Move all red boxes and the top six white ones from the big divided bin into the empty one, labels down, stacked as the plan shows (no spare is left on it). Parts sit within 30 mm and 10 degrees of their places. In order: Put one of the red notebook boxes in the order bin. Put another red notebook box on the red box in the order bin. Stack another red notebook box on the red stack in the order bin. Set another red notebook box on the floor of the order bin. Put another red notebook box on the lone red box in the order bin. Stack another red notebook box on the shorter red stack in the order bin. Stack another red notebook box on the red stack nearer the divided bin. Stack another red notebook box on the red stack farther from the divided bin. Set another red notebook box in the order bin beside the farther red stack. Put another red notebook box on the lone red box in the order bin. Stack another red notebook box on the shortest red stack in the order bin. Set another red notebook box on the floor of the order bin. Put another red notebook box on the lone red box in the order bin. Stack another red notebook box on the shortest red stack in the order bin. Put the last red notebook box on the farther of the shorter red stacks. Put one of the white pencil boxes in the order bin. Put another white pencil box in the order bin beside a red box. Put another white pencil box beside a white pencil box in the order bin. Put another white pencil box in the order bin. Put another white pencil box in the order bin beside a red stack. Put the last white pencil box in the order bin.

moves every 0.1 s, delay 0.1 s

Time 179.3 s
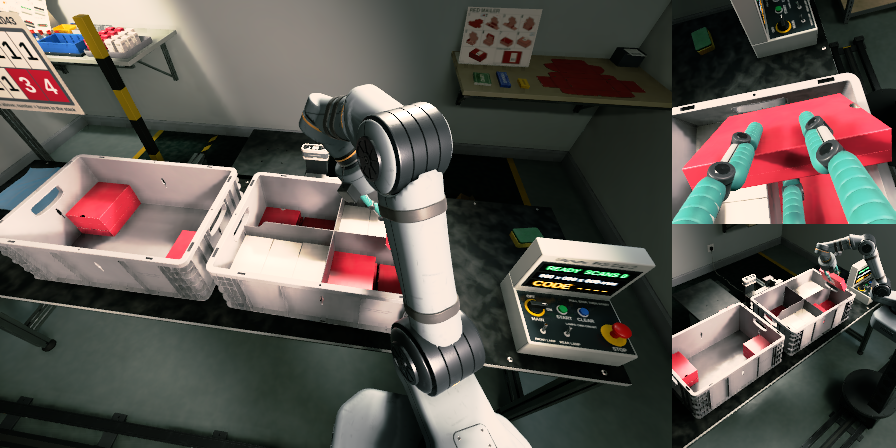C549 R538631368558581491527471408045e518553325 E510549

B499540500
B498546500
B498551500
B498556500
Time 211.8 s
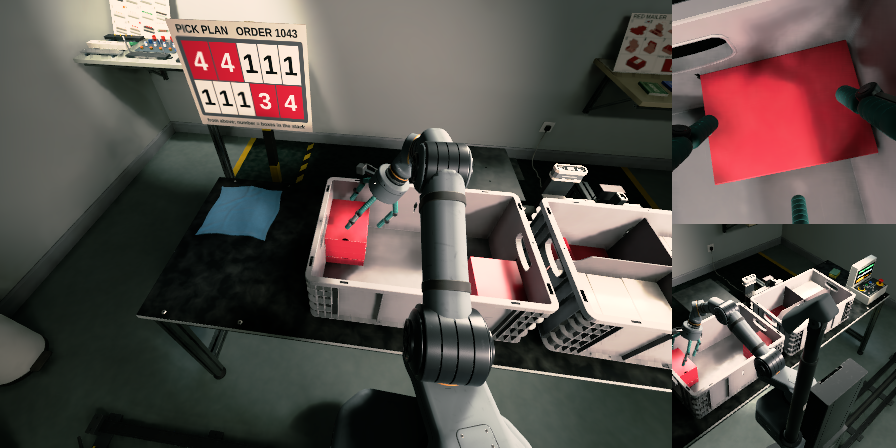C549 R519678413455589507469478592128e547586357 E510549

R509463492499500495500
R510457491499500495500
R513455491499500495500
R517457492498500496500
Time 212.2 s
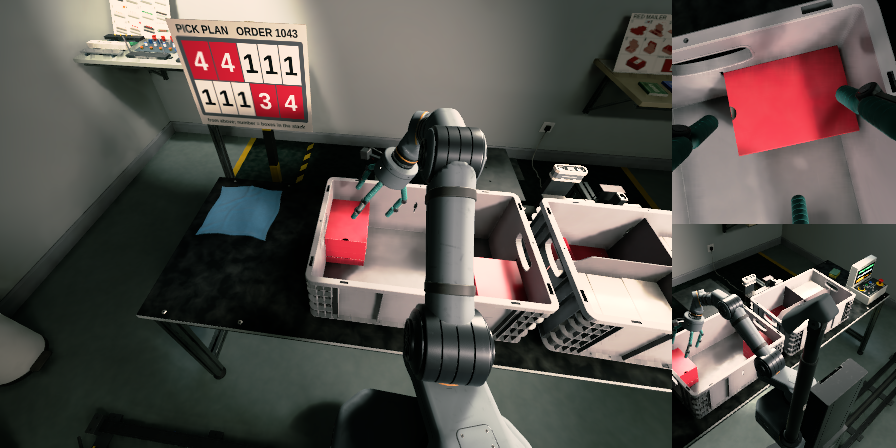C549 R524662410461592507468479593128e547575351 E510549

R526465493
R536474495499500501500
R541484497500501503500
R540491498500501504500
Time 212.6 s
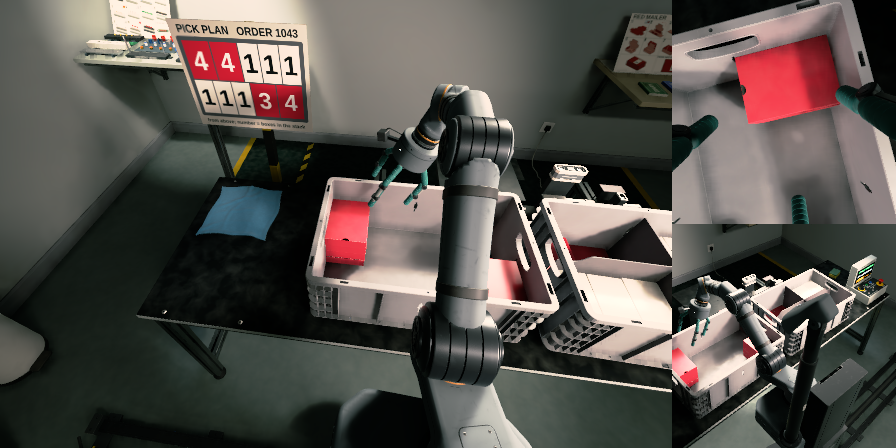C549 R536648407463593507468481593128e552568346 E510549

R532495500500501504500
R524497500500501503500
R513499500
hold
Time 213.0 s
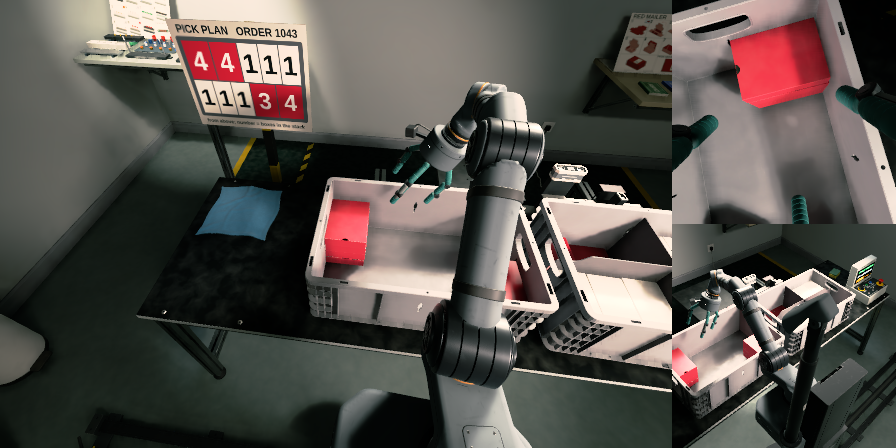C549 R548645407458591508471479593128e563569345 E510549

hold
hold
B500499500
B500496500
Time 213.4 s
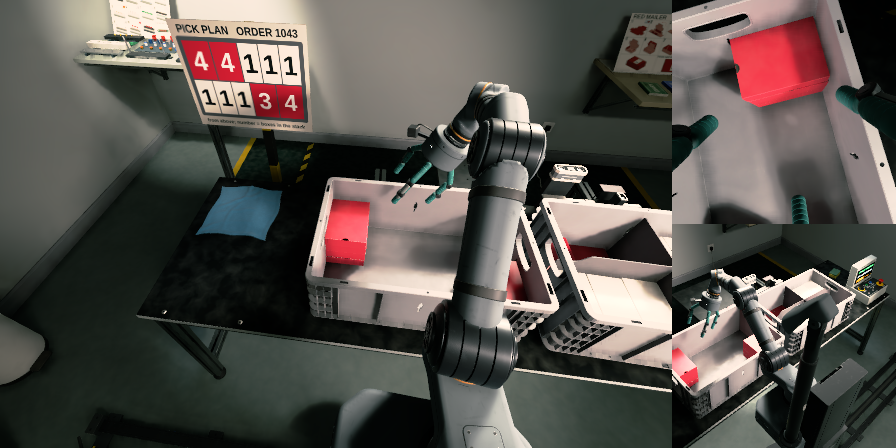C549 R549645407458591508471479593128e564570345 E510549

B500489500
B501481500
B502473500
B501465500
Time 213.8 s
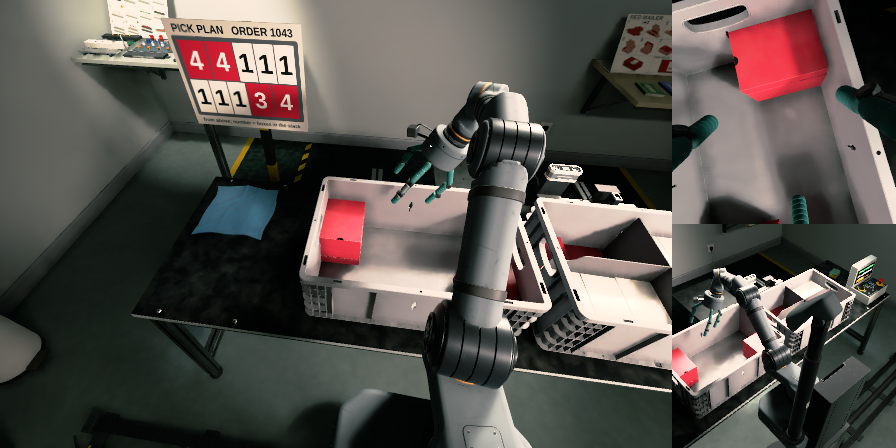C549 R549645407459591508471479593128e563570346 E510549

B501458500
B502452500
R501500500 B502447500
B502442500
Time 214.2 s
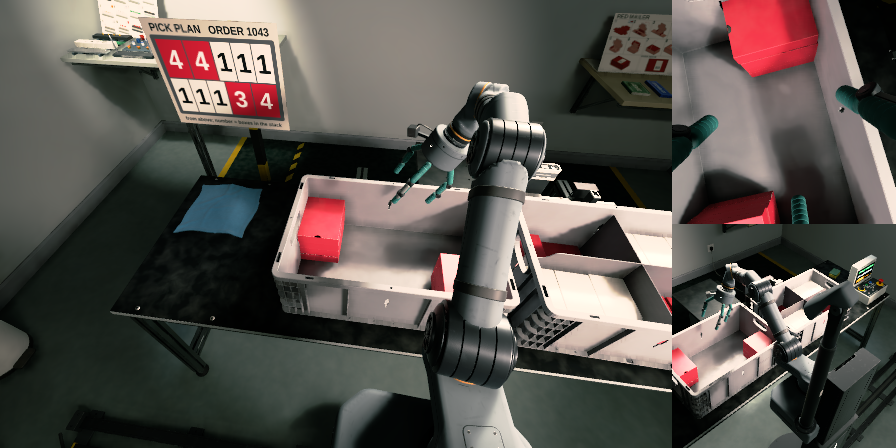C549 R549645407459591508471479593128e561570346 E510549

B503438500
B503434500
B502431500
B502429500
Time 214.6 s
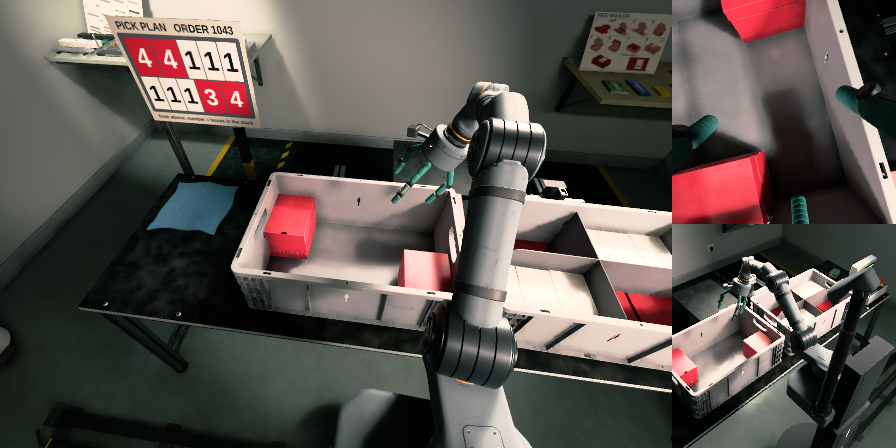C549 R549646407459591508471479593128e560569346 E510549

B503428500
B503429500
B503430500
B503431500
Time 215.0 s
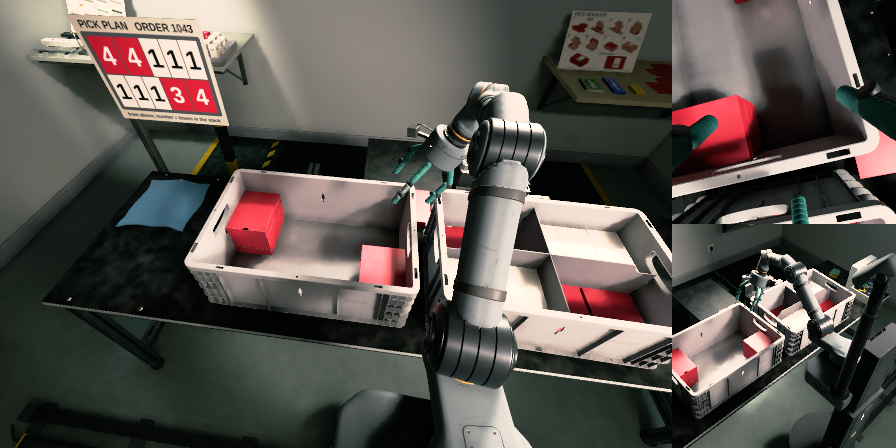C549 R549646407458591508471479593128e560569346 E510549

B502433500
B502437500
B503441499
B502446500
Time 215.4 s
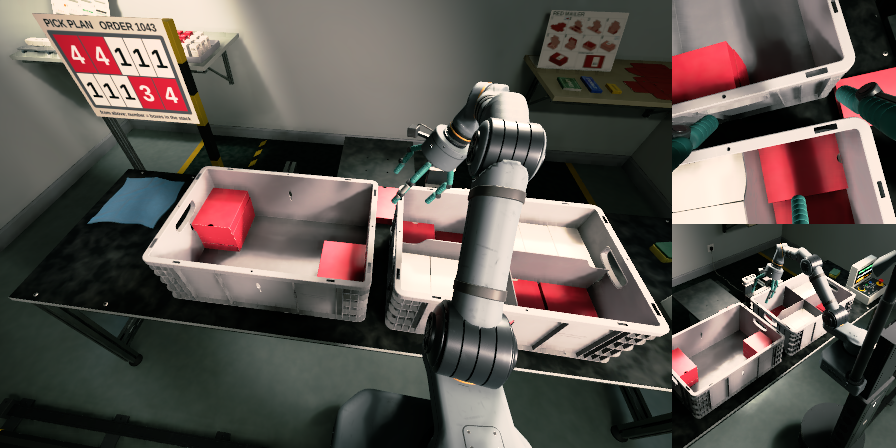C549 R549645407458591508471479593128e560570346 E510549

B501452500
B502459500
B502466500
B501473500
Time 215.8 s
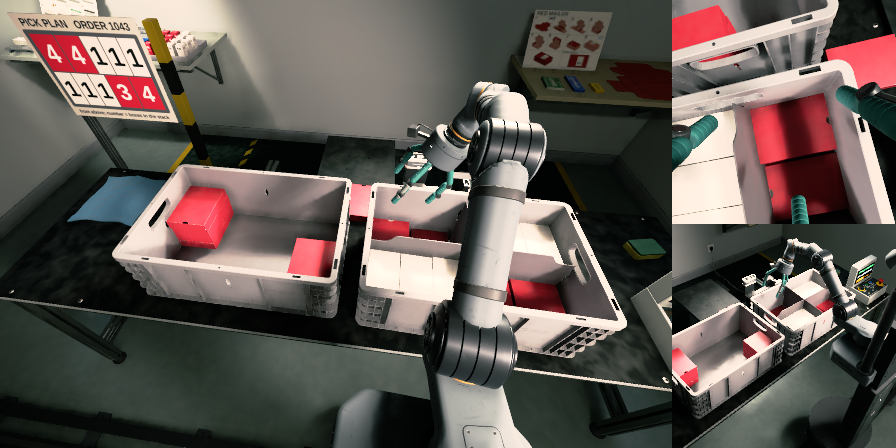C549 R548645407458591508471479593128e562570346 E510549

B500480500
B500487500
hold
hold
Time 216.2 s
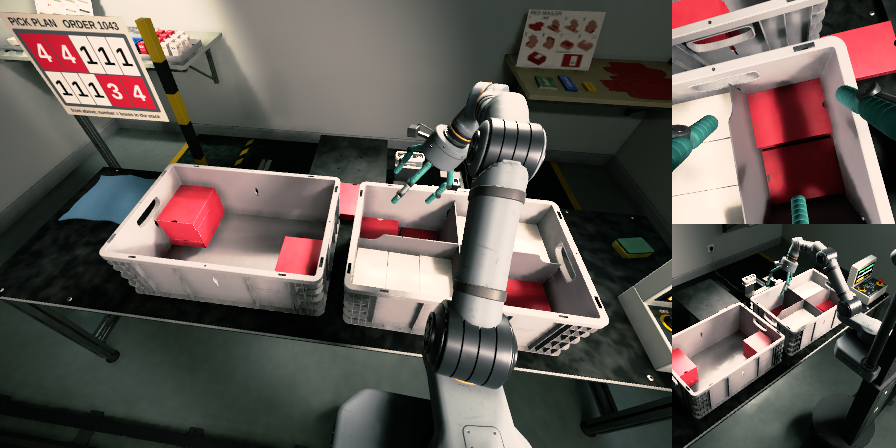C549 R548645407458591508471479593128e563570346 E510549

hold
hold
hold
hold
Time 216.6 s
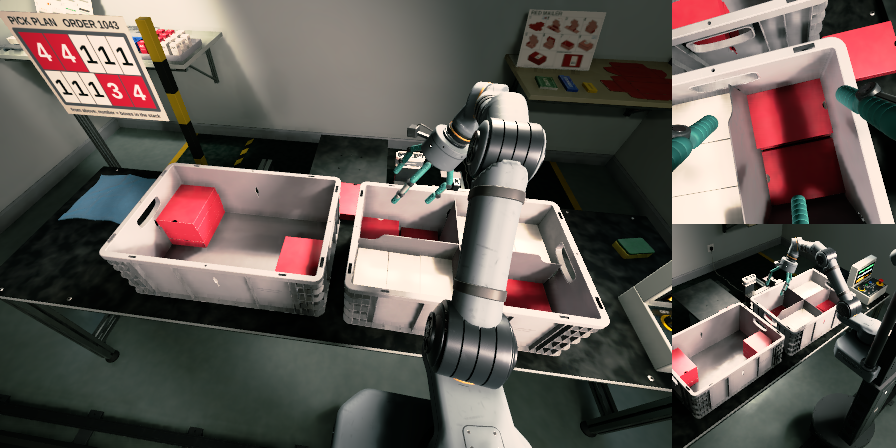C549 R549645407459591508471479593128e564570345 E510549

hold
R500502500500500499460
R504514499499500496460
R509529498499500492460
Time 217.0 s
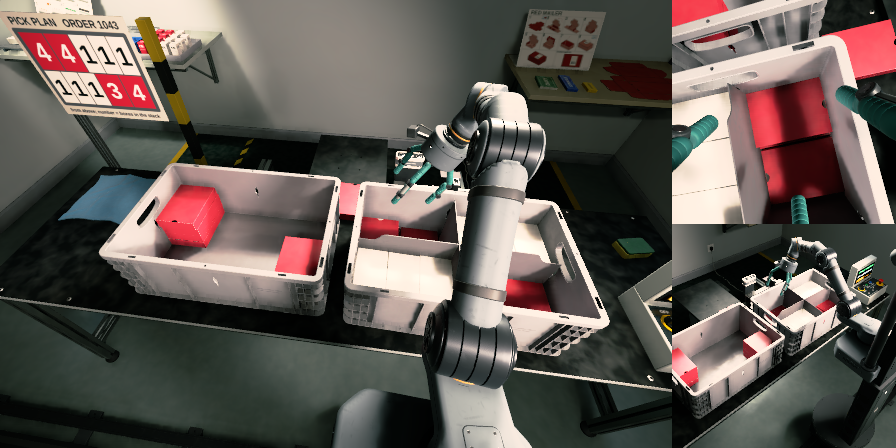C549 R549646407460591508470479593126e563570345 E510549

R512541498498500489460
R514547498498500487460
R515550498498500486466
R515550498498500485500
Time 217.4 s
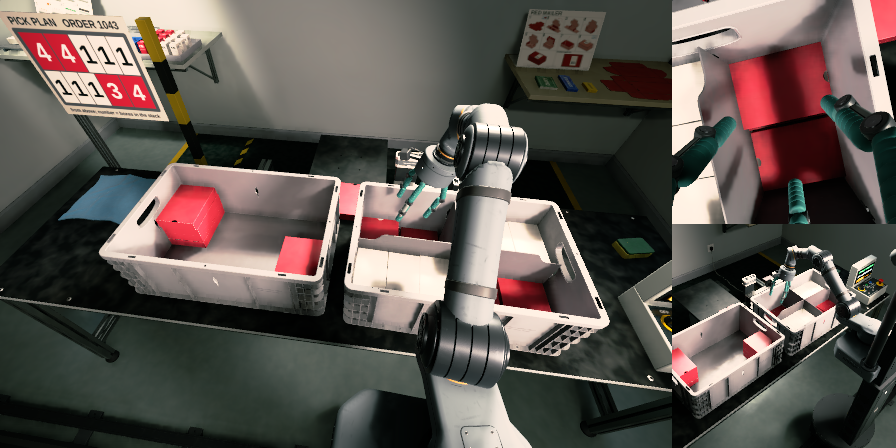C549 R554665406475597504468487594094e560573348 E510549

R515549498498500485500
R514547498498500486500
R510541498499500489500
R507534499500500492500
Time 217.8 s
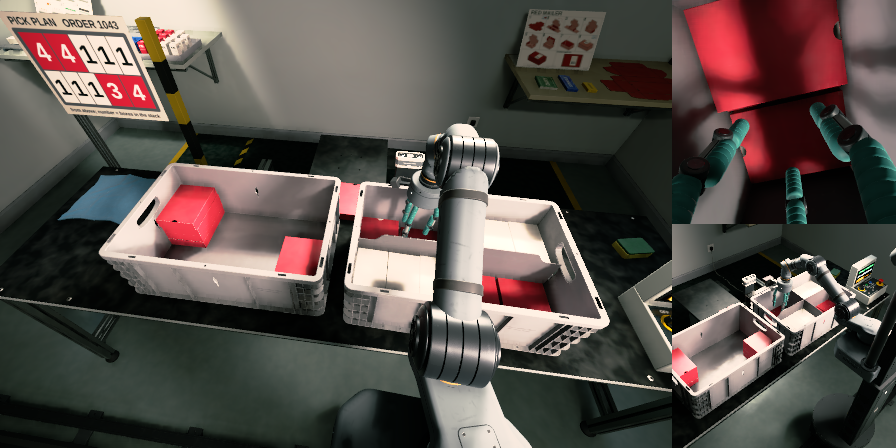C549 R560686405495600500466498594074e555582354 E510549

R503529500
R499526501
R496521501
R493515501
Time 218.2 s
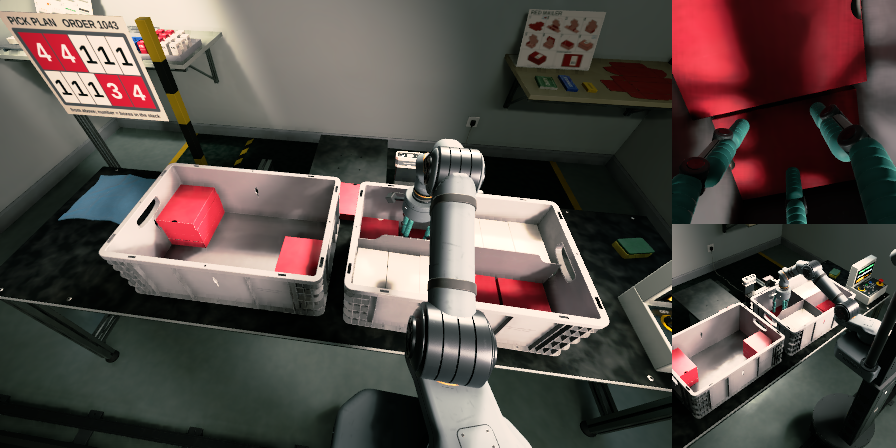C549 R561698405499600500466500594074e553589357 E510549

R491508501
R490502502
R492501502
R493501502500500500500
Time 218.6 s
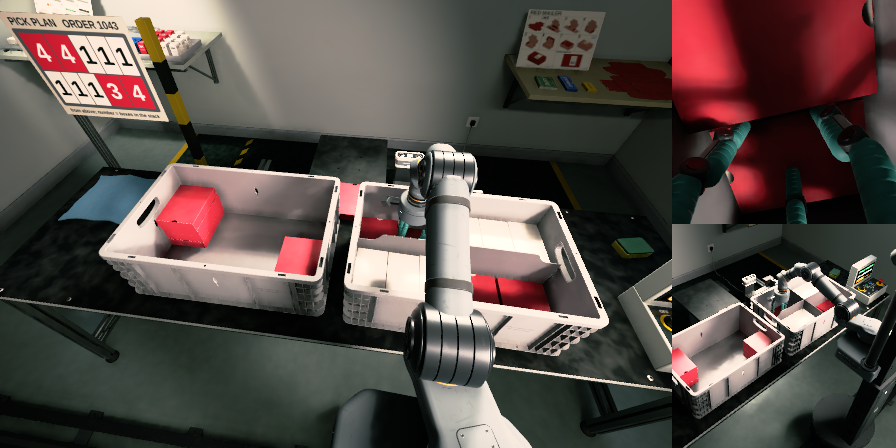C549 R559701405500600500466500594073e551592359 E510549

hold
hold
R495495500501500508500
R495489500502500514500
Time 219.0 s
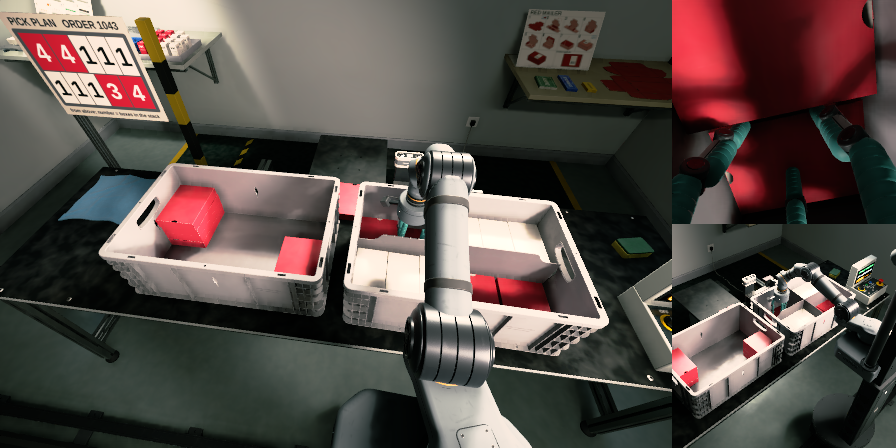C549 R558701405500600500466500594073e551592359 E510549

R495484500503500517500
R492481500503500517500
R489481501502500517500
R487482501502500518500
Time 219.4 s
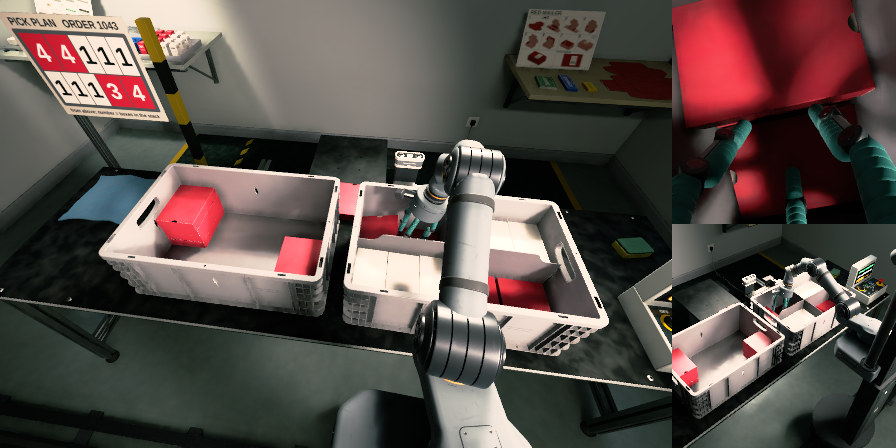C549 R558694405477597504467488594073e561589356 E510549

R484484502503500518500
R481484502503500517500
R479485502502500517500
R477487503502500518500
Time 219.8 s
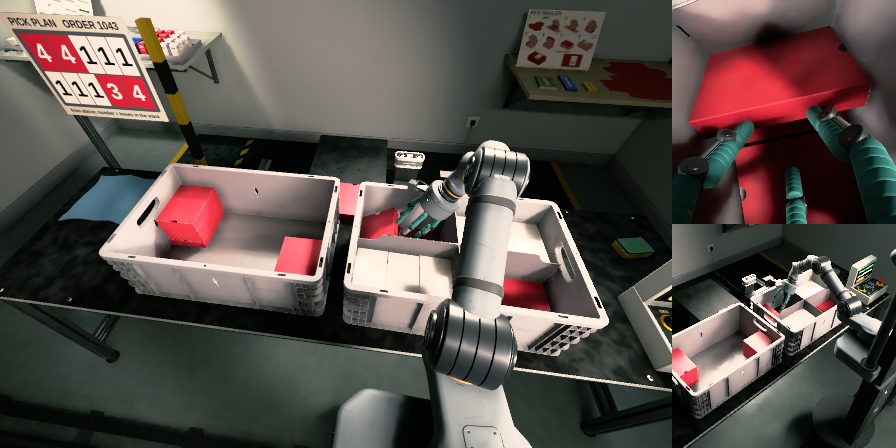C549 R554686406454588508471476593072e571589355 E510549

R475490503502500518500
R473492504503500517500
R470494504503500517500
R471495504502500516500
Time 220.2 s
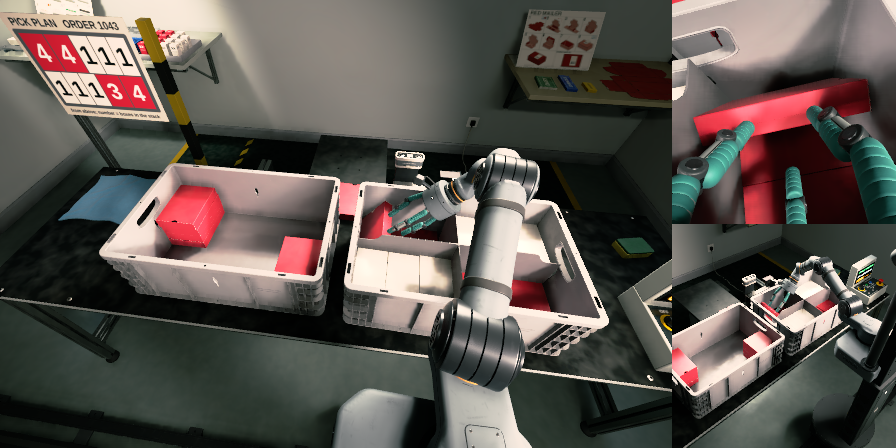C549 R546681408433573512479465592073e577592355 E510549

R481495502501499513500
R492494501501499509500
R499495500501500505500
hold
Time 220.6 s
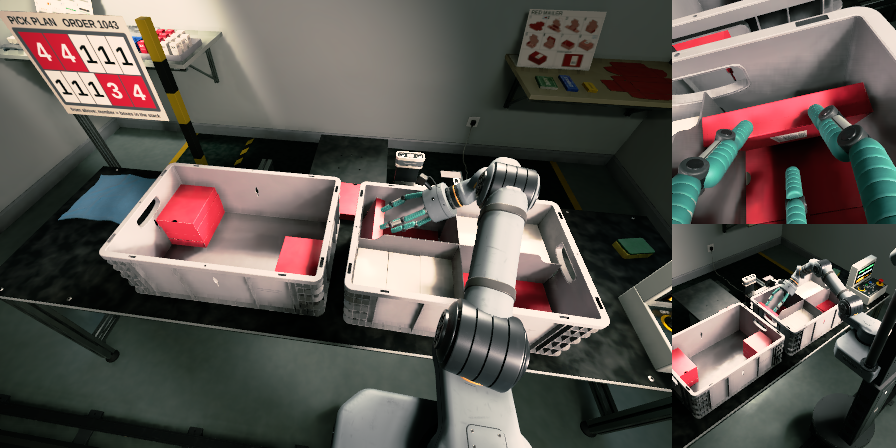C549 R541677408421560513485460591073e580598355 E510549

hold
hold
R500499500
R501497500
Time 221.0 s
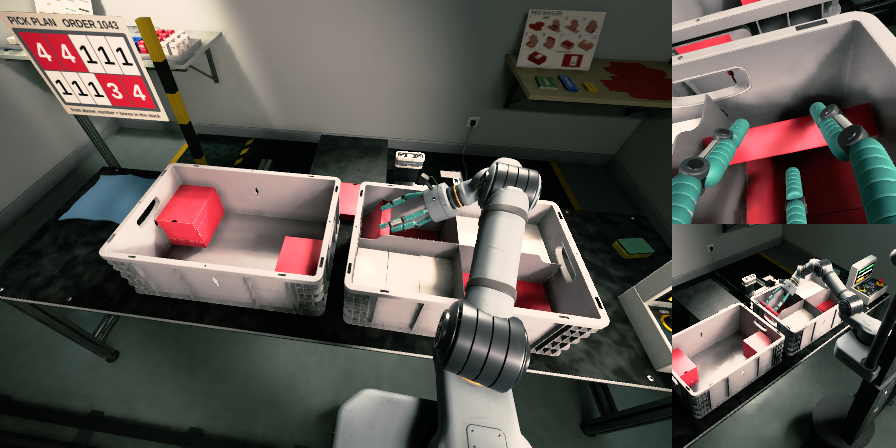C549 R541677408421560514486460590074e581598355 E510549

hold
hold
hold
R497503500499500496500
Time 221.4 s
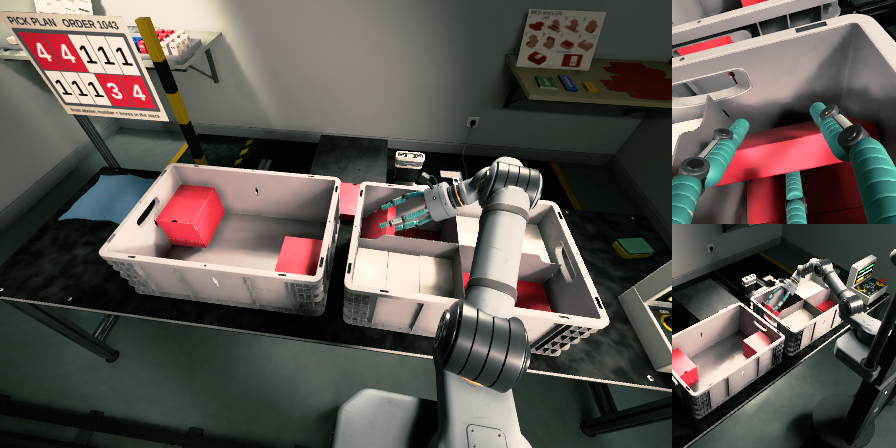C549 R541676408421560514486460590074e581597354 E510549

R495506501498500492500
R493508501498500490500
R494508501499500490500
R495509501499500490500
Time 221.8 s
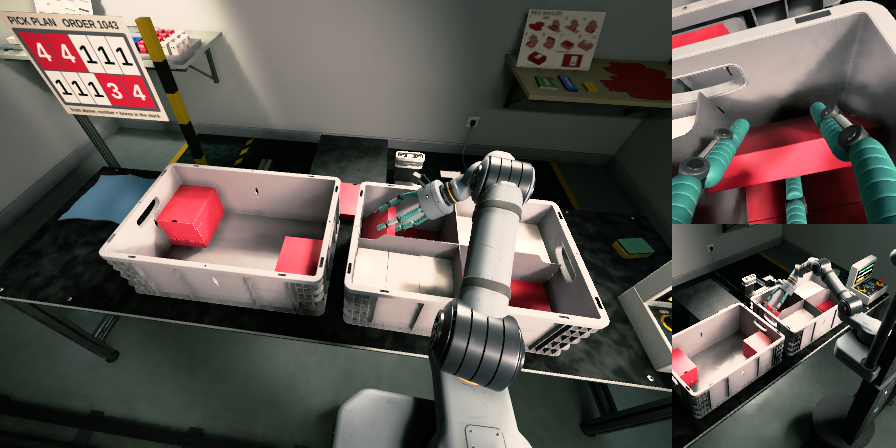C549 R539679409428569512481464591074e576594355 E510549

R497510501498500490500
R497511501498500490500
R497511501499500490500
hold
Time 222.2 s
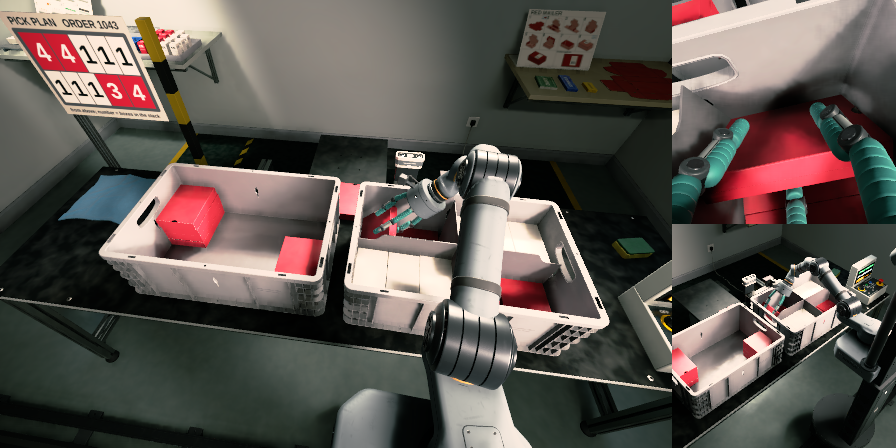C549 R537683409439579510476469592074e569591356 E510549

R499502500500500498500
hold
R500500500
R500500500500500500460
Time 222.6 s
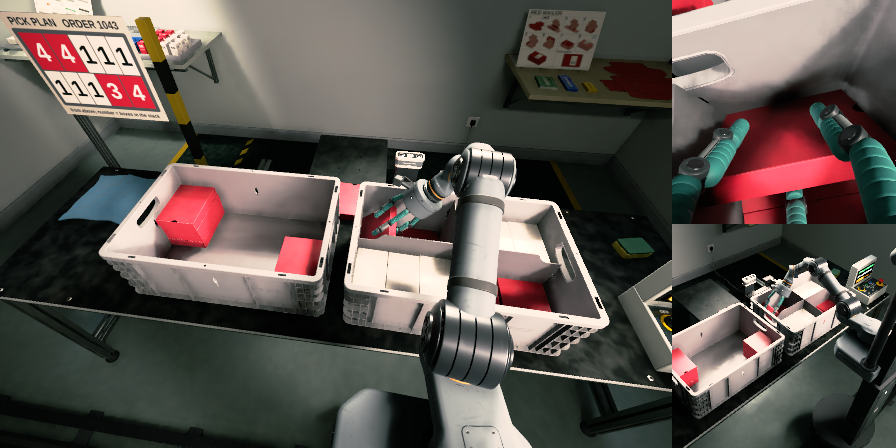C549 R537684409442581510475471592074e566590356 E510549

R500500500500500500460
R500500500500500500460
R499500500500500500460
R499500500500500500460
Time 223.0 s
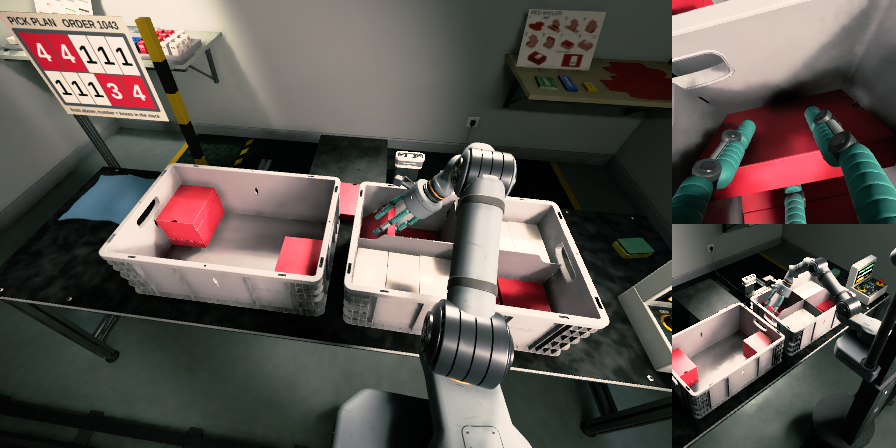C549 R537684409442581510475471592057e567590356 E510549

R500500500500500500461
hold
hold
R501499500
